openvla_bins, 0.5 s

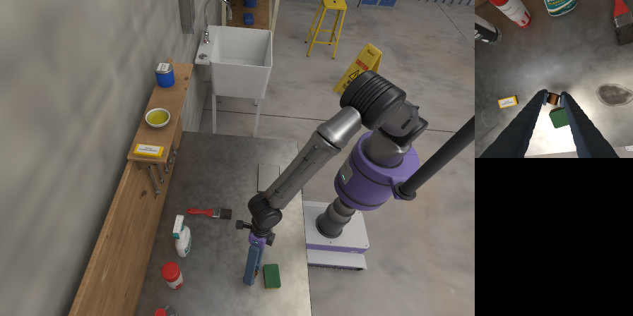R 61 467 1121, -6 74 67, 44 -59 68, 41. Camera 1245, 6 -60 -80

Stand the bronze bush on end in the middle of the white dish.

117 119 128 88 181 139 36
